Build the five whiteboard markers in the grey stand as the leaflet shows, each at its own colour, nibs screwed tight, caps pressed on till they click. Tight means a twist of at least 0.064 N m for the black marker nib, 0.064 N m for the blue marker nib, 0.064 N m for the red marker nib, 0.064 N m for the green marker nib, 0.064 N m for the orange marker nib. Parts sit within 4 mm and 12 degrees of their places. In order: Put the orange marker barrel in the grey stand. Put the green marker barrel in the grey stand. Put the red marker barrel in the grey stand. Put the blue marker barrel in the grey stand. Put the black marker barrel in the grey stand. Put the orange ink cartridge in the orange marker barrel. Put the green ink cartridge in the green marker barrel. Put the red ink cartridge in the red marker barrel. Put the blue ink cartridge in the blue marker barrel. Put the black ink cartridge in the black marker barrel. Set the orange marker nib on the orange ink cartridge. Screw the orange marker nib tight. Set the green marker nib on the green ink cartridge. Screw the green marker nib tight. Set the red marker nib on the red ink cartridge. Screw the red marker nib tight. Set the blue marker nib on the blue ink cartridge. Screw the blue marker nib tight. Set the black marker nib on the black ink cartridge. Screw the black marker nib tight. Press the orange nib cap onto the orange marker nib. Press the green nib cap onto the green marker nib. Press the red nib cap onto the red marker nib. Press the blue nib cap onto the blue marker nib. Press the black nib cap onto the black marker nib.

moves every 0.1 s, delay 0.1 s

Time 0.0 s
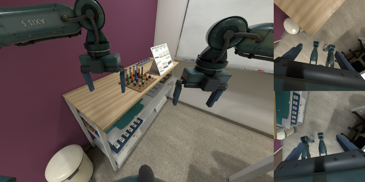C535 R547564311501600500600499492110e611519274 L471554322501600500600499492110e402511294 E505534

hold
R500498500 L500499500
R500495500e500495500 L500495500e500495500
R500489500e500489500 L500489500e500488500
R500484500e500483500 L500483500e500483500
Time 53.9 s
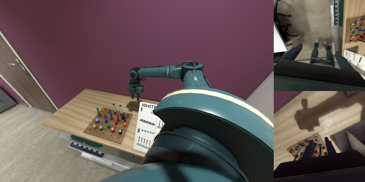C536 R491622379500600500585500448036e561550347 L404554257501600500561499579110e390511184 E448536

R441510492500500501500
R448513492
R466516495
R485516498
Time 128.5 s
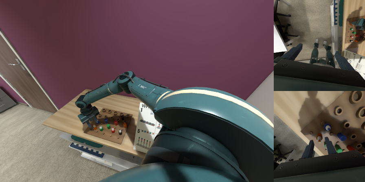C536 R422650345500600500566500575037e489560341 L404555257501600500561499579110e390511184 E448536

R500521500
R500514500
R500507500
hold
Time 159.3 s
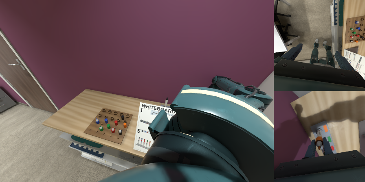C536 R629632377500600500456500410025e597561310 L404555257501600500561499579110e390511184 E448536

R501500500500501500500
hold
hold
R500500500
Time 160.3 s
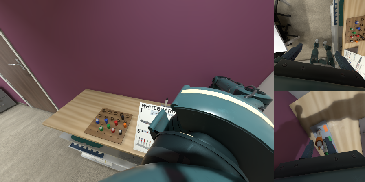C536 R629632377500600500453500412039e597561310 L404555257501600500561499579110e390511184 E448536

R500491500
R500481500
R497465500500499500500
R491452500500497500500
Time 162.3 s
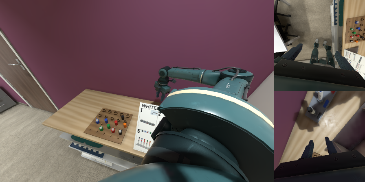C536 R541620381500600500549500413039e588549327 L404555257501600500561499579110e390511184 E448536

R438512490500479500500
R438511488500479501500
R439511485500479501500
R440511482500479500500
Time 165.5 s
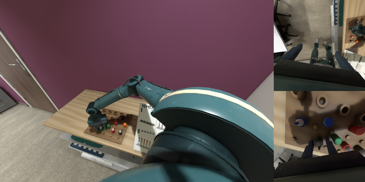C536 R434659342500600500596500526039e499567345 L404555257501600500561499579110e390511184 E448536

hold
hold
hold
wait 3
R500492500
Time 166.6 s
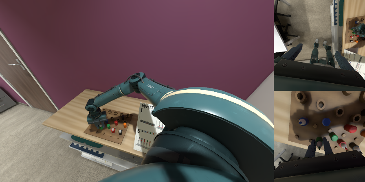C536 R435651343500600501596500528025e503562348 L404555257501600500561499579110e390511184 E448536

R540464530500487500500e545475514
R547472535500486500500e550482510
R550478537500485499500e552489505
R550480538500485499500e547489502
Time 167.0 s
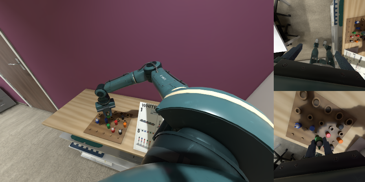C536 R448635353499600501591501541024e522551353 L404555257501600500561499579110e390511184 E448536

R550481537500485499500e545490498
R550479536500485500500
R551480535500485500500
R554482532500484499500
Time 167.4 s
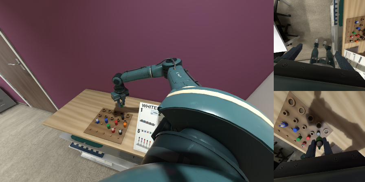C536 R473625371499600500578500563024e543548353 L405555257501600500561499579110e390511184 E448536

R555483529500484499500
R556484525500484500500
R558486522500484500500
R560488517501483500500
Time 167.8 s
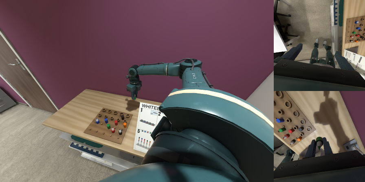C536 R496618384500600500561501579024e561547347 L404555257501600500561499579110e390511184 E448536

R561491512501483499500
R561494508500484499500
R561496504500484499500
R562498499500484500500e531506471
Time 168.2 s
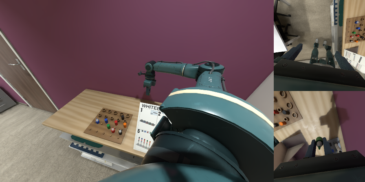C536 R523614390500600500540500592024e576548338 L404555257501600500561499579110e390511184 E448536

R562500496500484500500e529508471
R561503494500485500500e527507469
R562505493500485499500e524505469
R562506493501485499500e520504472
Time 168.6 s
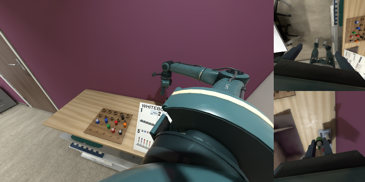C536 R550614389499600500517500599024e589551325 L404555257501600500561499579110e390511184 E448536

R561506493501485500500e517502474
R561507493500485500500e513503478
R562507493500484499500e510504481
R562507493500484499500
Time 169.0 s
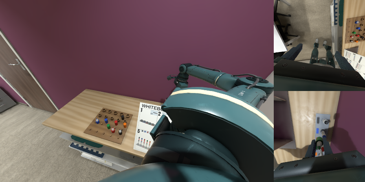C536 R577616386499600500495500600024e597553313 L404555257501600500561499579110e390511184 E448536

R561507492501485500500
R559508493501486500500
R553509494500487499500
R535512496500491499500
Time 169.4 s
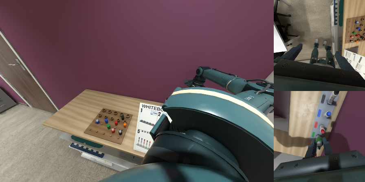C536 R603620382499600500472500596024e600554308 L404556257501600500561499579110e389511184 E448536

R515513498501495499500
R504509500
hold
hold
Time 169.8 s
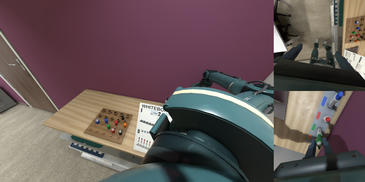C536 R613625381500600500464500593024e599556308 L404556257501600500561499579110e389511184 E448536

hold
hold
R498505500499499500500
R497510500499498500500
R498512501500498500500
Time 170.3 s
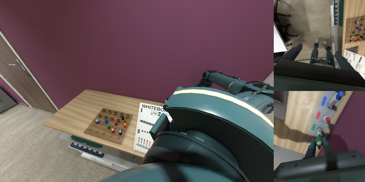C536 R613625381500600500463500593024e599556309 L404556257501600500561499579110e389511184 E448536

R500513501
R500511500
R500508500500504500500
R500504500500522500500
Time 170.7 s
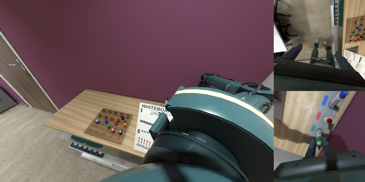C536 R612631381500600500462500592024e598557310 L404556257501600500561499579110e389511184 E448536

R500502500500542500500
R500502500500552500500e501504500
R500502500500554501500
R500502500500554501500
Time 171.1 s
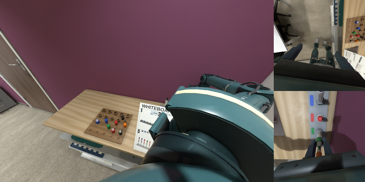C536 R612631382500600500513500599024e598558310 L404555257501600500561499579110e390511184 E448536

R500502501500554500500
R500502501499554500500
R500502500499554501500
R500502500500555501500
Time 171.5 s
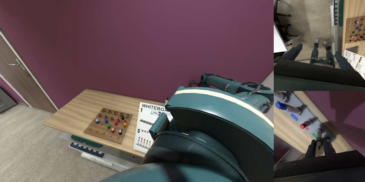C536 R612631382501600500580500560024e598557310 L404555257501600500561499579110e390511184 E448536

R500502500500555501500
R500502500500554501500e500504499
R500502500500554501500
R500502500500554501500
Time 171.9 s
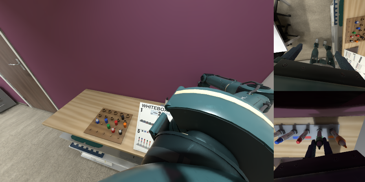C536 R612631382501600500599499484024e598557310 L405555257501600500561499579110e390511184 E448536

R499502500500554501500
R499502500500554501500
R499502500500554501500
R500502500500555501500
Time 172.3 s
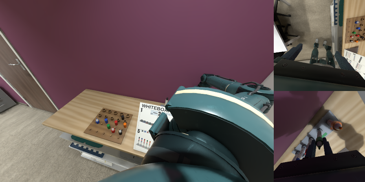C536 R612631382501600500557500418024e598557310 L405555257501600500561499579110e390511184 E448536

R500502501500555501500
R500502501500554501500e499504500
R499502500500550501500
R500502500500532501500
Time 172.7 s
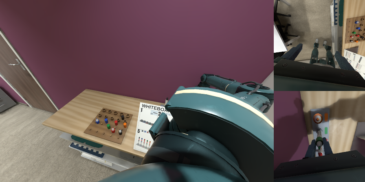C536 R612631382501600500480500402024e598558310 L405555257501600500561499579110e390511184 E448536

R500502500500512501500
hold
hold
R500502500500500500510
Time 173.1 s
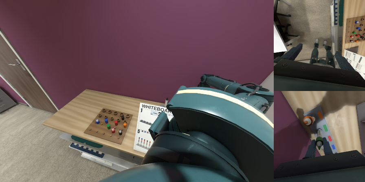C536 R612632382500600500453500412024e598558310 L405556257501600500561499579110e390512184 E448536

hold
hold
hold
R500500500500488500500
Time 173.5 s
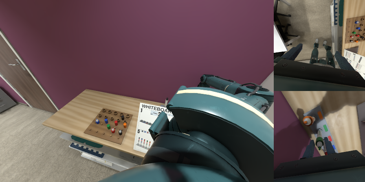C536 R612632381500600500453500412034e598559310 L404556257501600500561499579110e389511184 E448536

R500500500500467500500
R499500500500452500500
R500499500501447500500
R500499500501447500500
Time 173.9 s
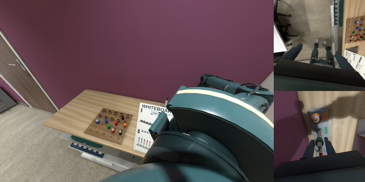C536 R612632381500600500494500400034e598558310 L404556257501600500561499579110e389511184 E448536

R500500500500447500500
R500500500500446499500
R500500500500446499500
R500500500500447500500
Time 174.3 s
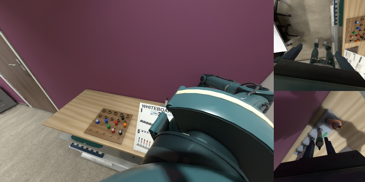C536 R612632382500600500567500426034e598558310 L404556257501600500561499579110e389511184 E448536

R500500500500447500500
R500500500500447500500
R500500500501446500500e501503498
R500500500501446500500
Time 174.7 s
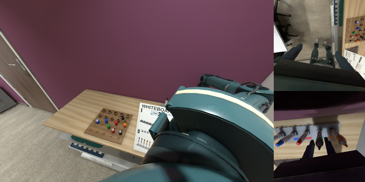C536 R612632382500600500600500497034e598558310 L404556257501600500561499579110e389511184 E448536

R500499500500447500500
R500499500500447499500
R500500500501447499500
R500500500501447500500
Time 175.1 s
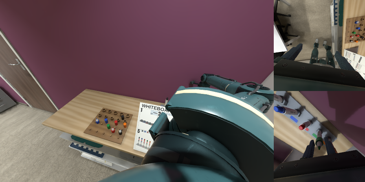C536 R612631382500600500572500570034e598557310 L404555257501600500561499579110e390511184 E448536

R500500500500446500500
R500500500500446500500
R500500500500447500500
R500500500500459500500
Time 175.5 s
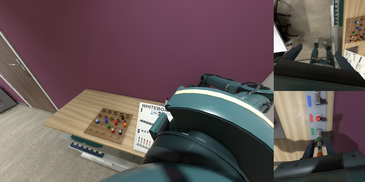C536 R612631382500600500509500600034e598557310 L404555257501600500561499579110e390511184 E448536

R500500500501480500500
hold
R500500500500500499500
R500500500500500499486
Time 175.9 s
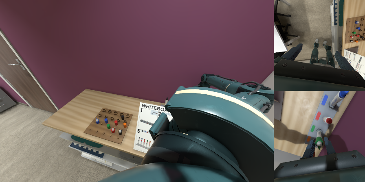C536 R612631381500600500463500593034e598557310 L404555257501600500561499579110e390511184 E448536

R500500500500500500500
hold
hold
R500500500500512500500
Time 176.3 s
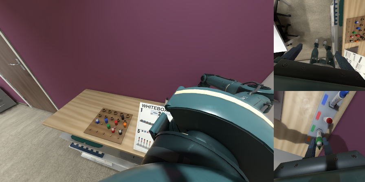C536 R612631381500600500463500593024e598557310 L404555257501600500561499579110e390511184 E448536

R500500500500533500500e500503500
R500500500499548500500
R500500500499553501500
R499500500500553501500
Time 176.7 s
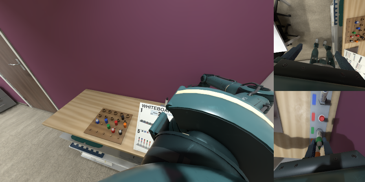C536 R612631381500600500494500600024e598558310 L405555257501600500561499579110e390511184 E448536

R499500500500553500500
R500500500499554500500
R500500500499554501500
R500500500500553501500e500503499
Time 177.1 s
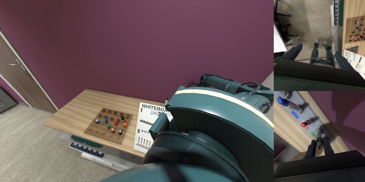C536 R612631382501600500575500567024e598557310 L404555257501600500561499579110e390511184 E448536

R499500500500553501500
R499500500500554501500
R499500500500554501500
R499500500500553501500
